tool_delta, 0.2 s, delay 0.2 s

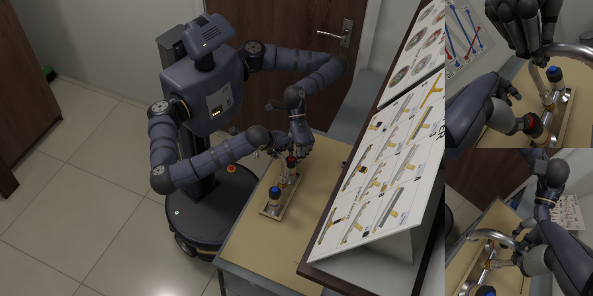R 97 1325 1037, 14 99 -8, 51 -1 86, 0, tips 16 41 122, 17 52 124, 6 44 65, -10 41 57, -21 40 52. L 163 1393 1074, -15 95 -28, -33 22 92, 20, tips 15 -23 124, 15 -71 126, 6 -44 74, -10 -40 66, -21 -39 59. Base. Camera 1556, -5 77 63, 100 7 0

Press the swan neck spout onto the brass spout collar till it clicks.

R501498496500500500500t506538476i509460471m500501498r499503498l500501499 L498500504500500500501t499501500i500500500m500500500r500500500l500500499 B500500500
